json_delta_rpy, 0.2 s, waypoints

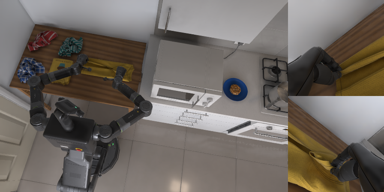R 629 -190 824, 37 0 -93, 93 0 37, 0, tips 15 38 124, 22 51 126, 6 51 126, -13 47 122, -27 49 109. L 690 120 811, 36 0 -93, -93 -1 -36, 0, tips 15 -38 125, 21 -51 126, 5 -50 126, -13 -47 122, -28 -49 109. Base. Camera -134 -442 2441, 34 1 -94, 16 -99 5

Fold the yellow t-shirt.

{"right": {"position": {"x": -2.0, "y": 0.2, "z": -5.5}, "rotation": {"roll": 0.0, "pitch": 1.1, "yaw": 0.0}, "thumb": {"thumb_x": 5.5, "thumb_y": 37.2, "thumb_z": -20.6}, "index": {"index_x": -3.2, "index_y": -23.4, "index_z": -11.2}, "middle": {"middle_x": -0.7, "middle_y": -11.3, "middle_z": -6.6}, "little": {"little_x": 0.1, "little_y": 0.0, "little_z": 0.0}}, "left": {"position": {"x": -1.1, "y": 0.4, "z": -2.3}, "rotation": {"roll": -0.1, "pitch": 1.1, "yaw": 0.0}, "thumb": {"thumb_x": 5.2, "thumb_y": -38.9, "thumb_z": -21.3}, "index": {"index_x": -2.8, "index_y": 24.5, "index_z": -12.2}, "middle": {"middle_x": -0.2, "middle_y": 12.5, "middle_z": -6.9}, "ring": {"ring_x": 0.0, "ring_y": -0.2, "ring_z": 0.0}, "little": {"little_x": 0.1, "little_y": -0.8, "little_z": 0.0}}, "base": {"forward": -0.2, "left": 0.0, "turn_left": 0.0}}
